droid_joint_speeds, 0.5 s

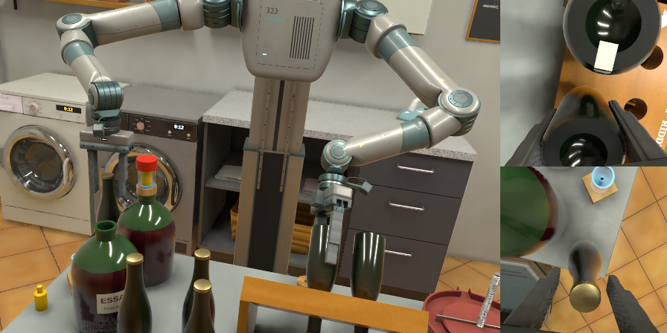R joints 53 68 -78 107 -110 73 41, 494 -437 201, 0 1 -100, 0 -100 -1, 65. L joints 62 33 -100 102 16 -63 18, 678 137 179, 66 -6 -75, 73 28 62, 70. Torso joints 924. Base. Camera 1573 -9 744, -93 -4 -37, -8 99 9

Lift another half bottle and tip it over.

[0.01, 0.00, 0.00, 0.02, -0.01, 0.01, 0.02, 0.82, 0.00, 0.01, 0.00, 0.03, 0.00, -0.02, 0.00, 0.34, 0.000, 0.000, 0.000, 0.000]
